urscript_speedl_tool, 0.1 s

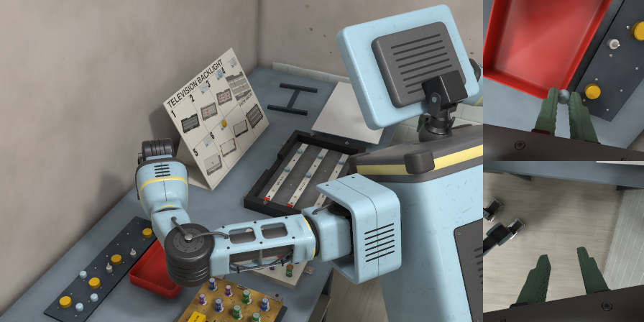R 548 882 1366, 0 100 1, 12 -1 99, 36. L -194 942 1041, -1 100 1, -97 -1 24, 16. Base. Camera 1025, 0 59 81, 100 -1 0

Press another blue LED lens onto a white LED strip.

speedl(in_tool([0.000, 0.000, 0.000, 0.00, 0.00, 0.00]), a=5) # right
rq_move(172) # right
speedl(in_tool([-0.162, -0.181, 0.002, 0.00, 0.00, 0.00]), a=5) # left
rq_move(255) # left
set_base([0.000, 0.000, 0.00])
